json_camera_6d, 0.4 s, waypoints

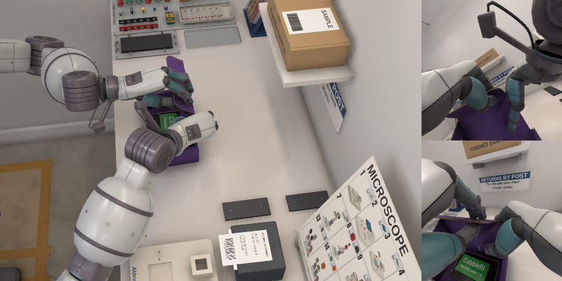R -44 -46 1279, -10 -9 99, 97 -23 7, 22, tips 20 26 154, 30 70 155, 5 69 155. L -65 -103 1224, 72 28 64, -66 56 49, 0, tips 21 -47 152, 29 -64 154, 6 -66 153. Base. Camera 1132, 0 -59 -81
{"right": {"position": [-0.044, -0.046, 1.279], "rotation": [-0.222, -0.969, -0.111, 0.970, -0.231, 0.073], "gripper": 0.022, "thumb": [0.020, 0.026, 0.154], "index": [0.030, 0.070, 0.155], "middle": [0.005, 0.069, 0.155]}, "left": {"position": [-0.065, -0.103, 1.224], "rotation": [0.221, 0.777, -0.590, -0.663, 0.563, 0.494], "gripper": 0.000, "thumb": [0.021, -0.047, 0.152], "index": [0.029, -0.064, 0.154], "middle": [0.006, -0.066, 0.153]}, "base": [0.000, 0.000, 0.000]}

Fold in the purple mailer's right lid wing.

{"right": {"position": [-0.044, -0.046, 1.280], "rotation": [-0.221, -0.969, -0.111, 0.970, -0.230, 0.073], "gripper": 0.000, "thumb": [0.024, 0.063, 0.143], "index": [0.029, 0.049, 0.146], "middle": [0.007, 0.058, 0.149]}, "left": {"position": [-0.065, -0.101, 1.228], "rotation": [0.220, 0.777, -0.590, -0.663, 0.563, 0.494], "gripper": 0.000, "thumb": [0.021, -0.046, 0.152], "index": [0.029, -0.066, 0.154], "middle": [0.006, -0.067, 0.153]}, "base": [0.000, 0.000, 0.000]}
